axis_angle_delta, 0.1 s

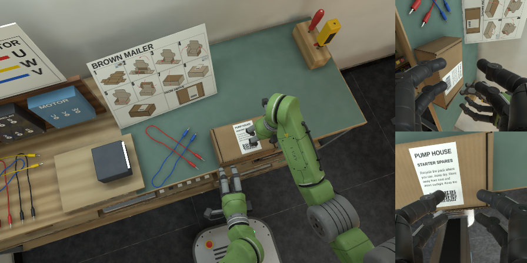R 481 -131 136, 1 0 -100, -8 -100 0, 41, tips 18 -29 147, 18 29 147, -18 27 147, -18 -28 147. L 379 33 176, 88 -12 -47, 47 -6 88, 40, tips 18 28 147, 18 -28 147, -18 -28 146, -18 28 147. Base. Camera 259 161 1092, 30 -8 -95, -26 -97 0

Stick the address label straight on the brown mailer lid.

right position: 0.6 -5.3 2.2; rotation: 0.00 0.01 -1.00 6.5; gripper: 4.0; thumb: 0.0 0.1 0.0; index: 0.0 -0.1 0.0; middle: 0.0 0.1 0.0; ring: 0.0 -0.1 0.0
left position: 0.0 0.0 0.0; gripper: 4.0; thumb: 0.0 0.0 0.0; index: 0.0 -0.1 0.0; middle: 0.0 -0.1 0.0; ring: 0.0 0.0 0.0
base: 0.0 0.0 0.0
